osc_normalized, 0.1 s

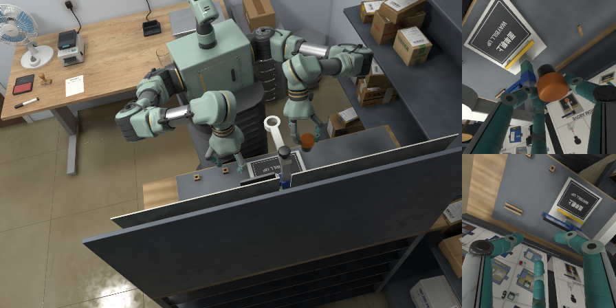R 509 -122 1238, 1 1 -100, 26 96 1, 58, tips 0 -37 146, 32 18 147, -32 18 147. L 482 123 1151, 37 -16 -92, 41 91 1, 27, tips 0 52 146, 5 -3 146, -5 -3 145. Base. Camera 1103 -262 2137, -56 13 -82, 40 91 -12

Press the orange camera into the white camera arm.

[0.000, 0.000, 0.000, 0.000, 0.000, 0.000, 0.18, 0.000, 0.000, 0.000, 0.000, 0.000, 0.000, 0.000, 0.000, 0.000, -0.097, -0.061, 0.106, 0.007, -0.005, 0.056, 0.45, 0.000, 0.000, 0.000, 0.000, 0.000, 0.000, 0.000, 0.000, 0.000, 0.000, 0.000, 0.000]
